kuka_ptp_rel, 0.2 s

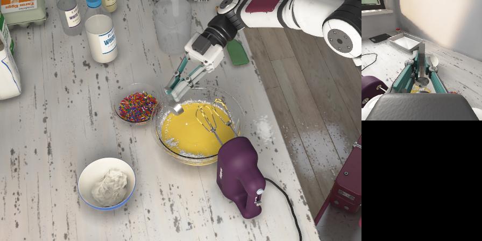R joints 95 46 -6 79 78 86 -127, 356 -635 278, 95 -10 -29, -10 -99 3, 12. Torso joints 478. Camera 1007 -145 1293, -47 -34 -81, -56 83 -3

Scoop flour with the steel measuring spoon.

PTP_REL {A1 3.31, A2 3.21, A3 2.50, A4 -0.68, A5 3.60, A6 4.33, A7 -0.68}
GRIP(0.0)
